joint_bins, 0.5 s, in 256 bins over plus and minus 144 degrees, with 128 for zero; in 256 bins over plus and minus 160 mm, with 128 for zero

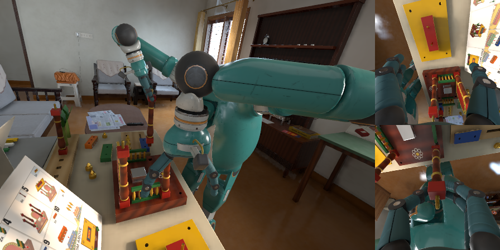R joints 118 76 -81 122 -41 86 6, 278 -142 354, -35 18 -92, -46 -89 0, 26, tips 0 -23 145, 12 21 146, -12 21 146. L joints 101 76 -78 104 -76 89 20, 461 261 273, 1 0 -100, 86 -51 1, 126, tips 0 74 145, 12 -73 147, -12 -73 147. Torso joints 471. Base. Camera 673 456 539, -67 -63 -38, -72 69 12

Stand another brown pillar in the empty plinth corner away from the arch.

123 125 125 132 122 123 125 23 128 128 128 128 128 128 128 128 128 128 128 128 128 128 128 128 255 128 128 128 128 128 128 128 128 128 128 128 128 128
